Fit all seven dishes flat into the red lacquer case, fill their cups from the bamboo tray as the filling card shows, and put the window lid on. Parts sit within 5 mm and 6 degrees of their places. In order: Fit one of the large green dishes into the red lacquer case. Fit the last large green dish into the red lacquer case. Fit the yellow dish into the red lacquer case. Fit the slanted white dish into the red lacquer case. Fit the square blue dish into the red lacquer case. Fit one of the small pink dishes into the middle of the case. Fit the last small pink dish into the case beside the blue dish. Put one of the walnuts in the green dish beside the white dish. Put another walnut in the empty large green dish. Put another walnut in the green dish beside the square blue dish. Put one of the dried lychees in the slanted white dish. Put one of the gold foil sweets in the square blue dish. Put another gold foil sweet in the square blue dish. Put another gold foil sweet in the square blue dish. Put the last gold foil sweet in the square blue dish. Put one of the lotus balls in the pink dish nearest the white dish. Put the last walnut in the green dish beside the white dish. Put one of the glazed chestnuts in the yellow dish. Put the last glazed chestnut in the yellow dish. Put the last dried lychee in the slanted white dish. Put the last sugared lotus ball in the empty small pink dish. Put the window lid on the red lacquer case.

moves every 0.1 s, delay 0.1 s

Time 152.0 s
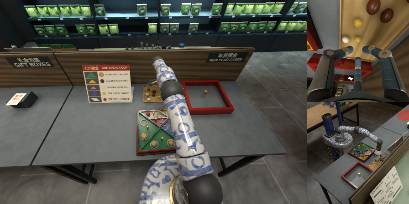C549 R519669425524597508519487597027t500478647i518511646m481511646e515591341

R500527499
R500529500
R500525500501500500500
R500519500
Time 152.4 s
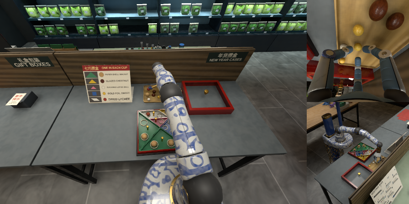C549 R519680425525597508520487597028t500477647i519511647m481511646e514597343

R500511500
R500504500
hold
hold
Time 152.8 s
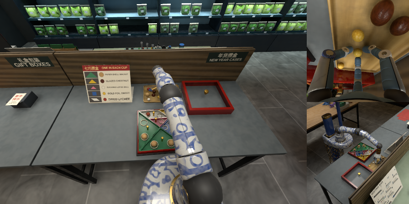C549 R519683425525597508520487597028t500477647i519511647m481511646e514598343

hold
Rt500505500i495497500m504497500
hold
Rt500505500
Rt500502499i496498498m502499499
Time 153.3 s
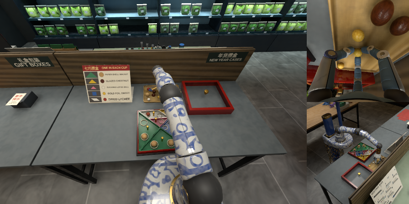C549 R519682425525597508520487597020t500482647i516509647m484509647e514598343

Rt500505498i492496496m507496497
Rt500508496i488493493m511494494
Rt500509496i488493494m512493494
hold
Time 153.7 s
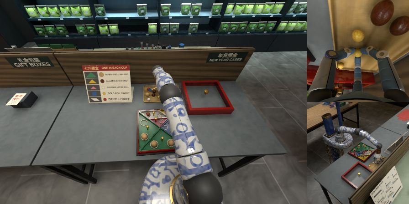C549 R519682425525597508520487597017t500483646i514508646m485508646e514598343

hold
R500491500
R500481500
R500468499
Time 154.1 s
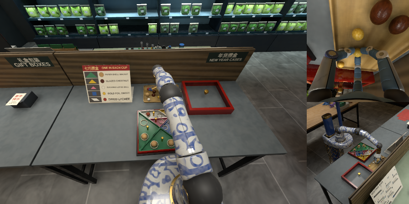C549 R519679425525597508520487597017t500483646i514508646m485508646e514596342

R501460495
R504463478
R508472460499501500500
R510481445
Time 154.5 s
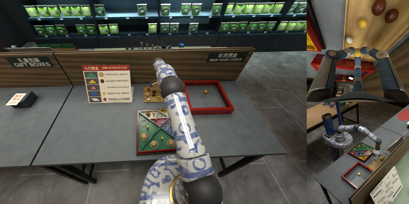C549 R520665417525597509521486597017t500483646i514508646m485508646e514577335

R511489439499502500500
R513493436499502500500
R513495436499502500500
R514499435499503500500
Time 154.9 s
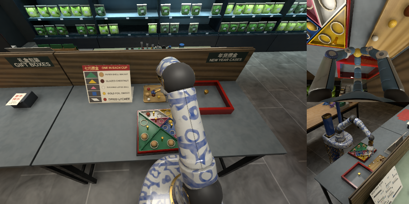C549 R525661391524597509522486596017t500483646i514508646m485508646e515555318

R515502436499504500500
R515505437498505500500
R515509439498506500500
R513518446498505499500
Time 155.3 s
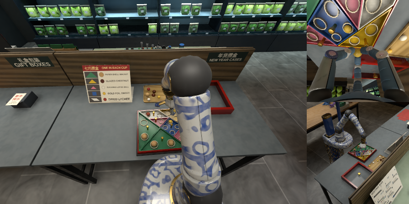C549 R531663365525597507529486595017t500483646i514508646m485508646e517544304

R511525457499504499500
R507526475499503500500
R503521490
R501512498
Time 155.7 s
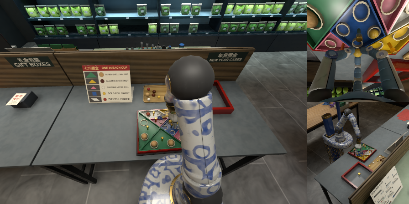C549 R535673353525597505532487594017t500483646i514508646m485508646e515545305

hold
hold
R500500500
hold
Ri490494495
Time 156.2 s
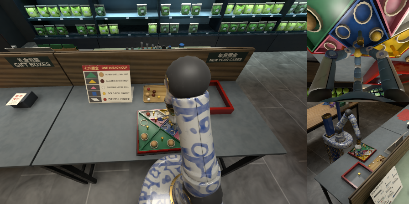C549 R535674353525597505533487594017t500483646i514508646m485508646e515545306

hold
hold
R500501500
R500503501
R500504501
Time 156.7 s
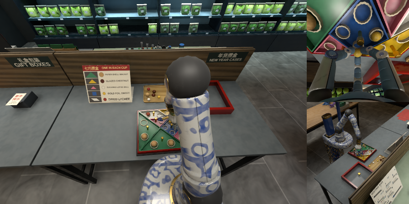C549 R535674353525597505532487594017t500483646i514507646m485508646e515546306

R500504501
R500504500
R500504500
R500504500
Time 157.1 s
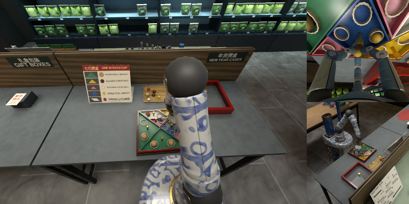C549 R535676353525597505532487594017t500483646i514507646m485508646e514547308

R500504500
R500504500
hold
R500500500
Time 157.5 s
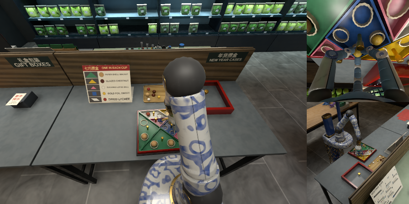C549 R535678353525597505533487594017t500483646i513508646m485508646e514547309

hold
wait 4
Rt500507496i492495496m510495494
Rt500503499i497498499m504498498
Rt500499500i501500500m499500500
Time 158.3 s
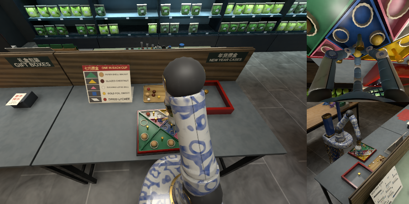C549 R535678353525597505533487594017t500483646i513508646m485508646e514547309

Rt500499500i501501500m499501500
Rt500498500i502501500m499501500
Rt500498500i503501500m499501500
Ri503501500m499501500
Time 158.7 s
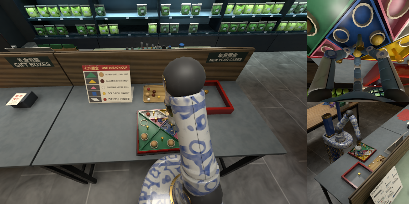C549 R535678353525597505533487594020t500480646i514508646m483509646e514547309

hold
R500499500i503501501m498502500
R500493500i503501501
R500484500t500501500m499501500
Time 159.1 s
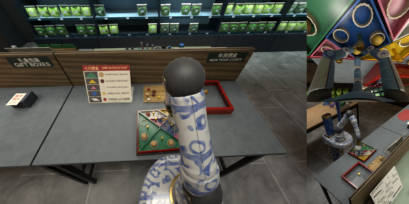C549 R535677353525597505533487594023t500479646i516509646m482509646e514547308

R498473506500498501500t500500499i502501500
R495465514501495502500t500499500
R490473531501490506500
R484489547502484509500i500501501m500501501
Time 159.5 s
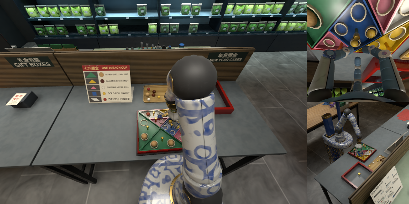C549 R533666357523597507528487595026t500479646i518510646m481510646e519542302

R480500558502480511500
R478503561501479511500
R479504561501479512500
R479504562500479513500
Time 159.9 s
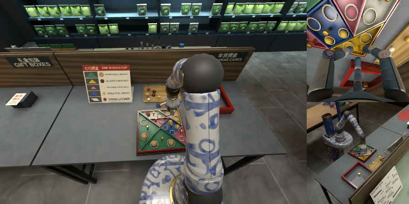C549 R524665381506599512503488599027t500479646i518511647m481511647e526550315

R479504561500479513500
R478504560499479512500
R479504558499480512500
R482505554498482511500
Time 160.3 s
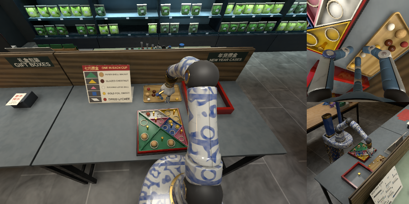C549 R514666405486599508476489596027t500479646i518511647m481511647e534568332

R486504542499486508500
R490504528499490506500
R494502514
R498501506
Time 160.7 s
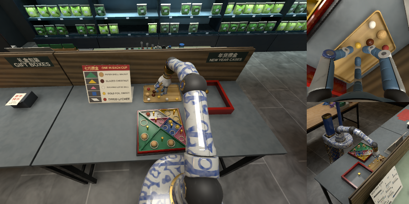C549 R509667421475597501460488591027t500479646i518511647m481511647e534587342

hold
R500500500501500500500
hold
hold
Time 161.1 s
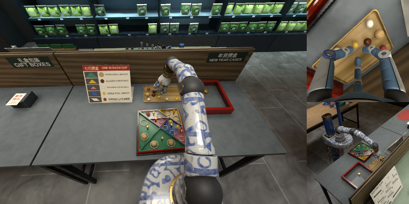C549 R509667421474597502459487590027t500479646i518511647m481511647e534587342

R498509500i501500500
R497519500
R497527500
R498529500
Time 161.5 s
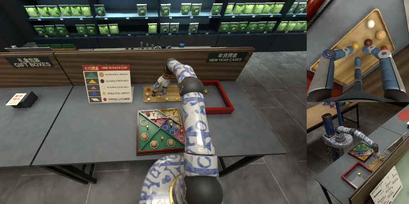C549 R508673421474597502459487591027t500479646i519511647m481511647e534590343

R499526500
R500519500
R500510500
hold
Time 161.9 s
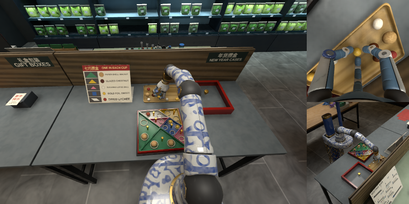C549 R507682421474597502459487591027t500479646i519511647m481511647e534594344

hold
R500500500500499500500m499500500
hold
hold
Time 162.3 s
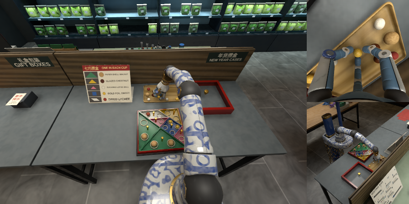C549 R507683422474597502459487590027t500479646i519511647m481511647e534595344

Rt500502501i497498500m502499500
Rt500504501i495497500m504498500
Rt500505500
Rt500503499i497498499m503498499
Rt500505497i492496496m507496496
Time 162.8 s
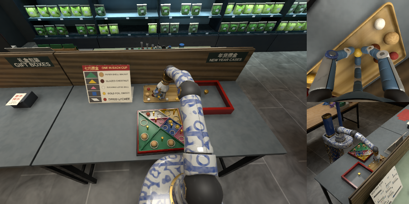C549 R507682421474597502459487590020t500482647i516509647m484509647e534595344

Rt500509496i488493493m512493494
Rt500510496i488493493m512493494
Rt500509496
hold
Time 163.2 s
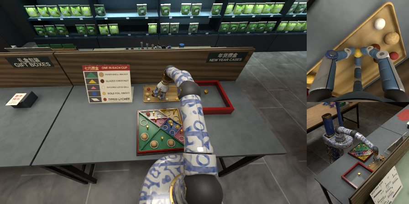C549 R507683421474597502459487590017t500483646i514508646m485508646e534595344

R500499500
R500492500
R501483500
R501471499
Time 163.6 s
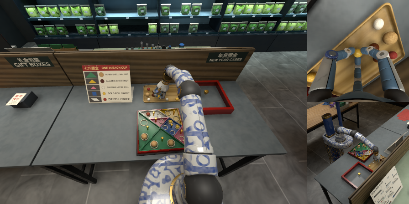C549 R507680422474597502459487590017t500483646i514508646m485508646e534593344

R501462495
R502466479500499500500
R504474461500498501500
R506486447499497501500
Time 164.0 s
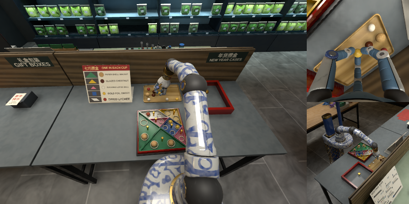C549 R508667413474597503458486590017t500483646i514508646m485508646e537576337

R507494441499497500500
R508499439499497500500
R508500437499497500500
R507500438499496500500
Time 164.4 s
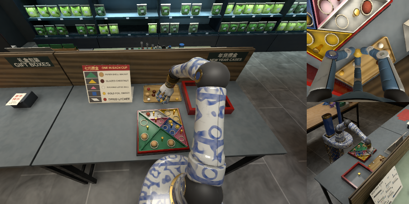C549 R511665389474596502455486588017t500483646i514508646m485508646e541557323

R507500438498496500500
R507500437498496500500
R507502439499496500500
R506510447499497500500
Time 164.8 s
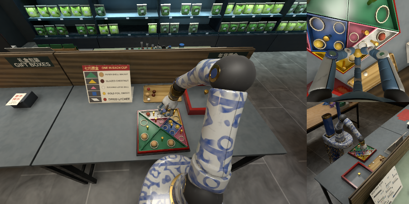C549 R514665364474597501450486586017t500483646i514508646m485508646e544546309

R505518457498497500500
R503521476i490493495m513494494
R501519490
R500512498
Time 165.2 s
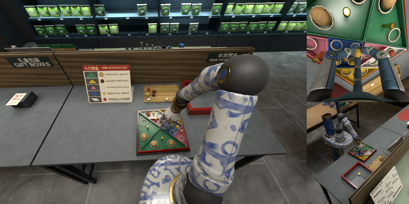C549 R516673352474597499448487584017t500483646i514508646m485509646e546546308

R500504499500500500500
R500500500
hold
hold
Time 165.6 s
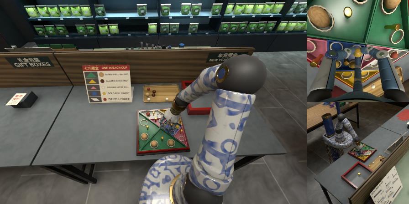C549 R516674351474597499448487584017t500483646i514508646m485509646e546546309

R500501500
R500503500
R500505500
R500506500
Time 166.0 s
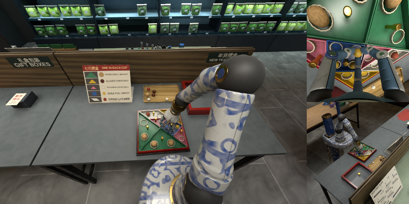C549 R516675352474597499448487584017t500483646i514508646m485509646e546547310

R500505500
R500505500
R500504501
hold
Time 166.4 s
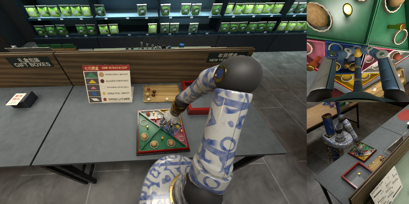C549 R516677352474597499448487584017t500483646i515508646m486509646e546548311

R500501500
hold
R500500500i488495494m510493494
hold
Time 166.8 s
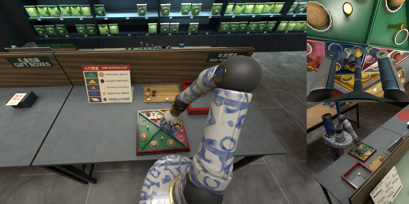C549 R516677352474597499448487584017t500483646i515508646m486509646e546548312

hold
hold
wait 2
Ri489494495m510494495
Rt500504498i495497498m505497498
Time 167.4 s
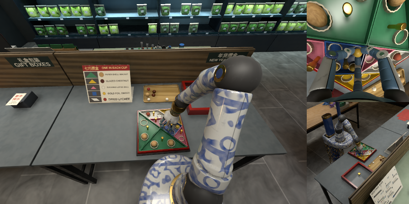C549 R516677352474597499448487584017t500483646i514508646m485508646e546548312

Rt500499500i500501500m500500501
Ri501501500m499500500
Rt500499500i501501500m498501500
Rt500498500i501501500m497501500
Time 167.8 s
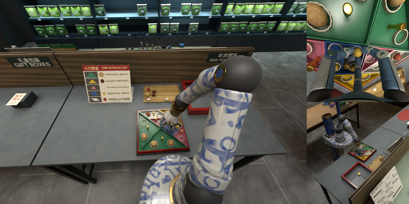C549 R516677352474597499448487584020t500481647i516509647m485509646e546548311

hold
Ri501501499m498501500
Rm497501501
R500495500
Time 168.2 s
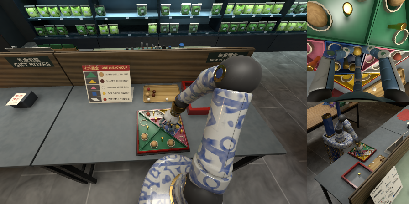C549 R516677352474597499448487584023t500479647i517509646m484509645e546548312

R500487500m497501501
R501476504500500499500i501501501m499501501
R504466510499499497500
R509471525498498494500t500499500
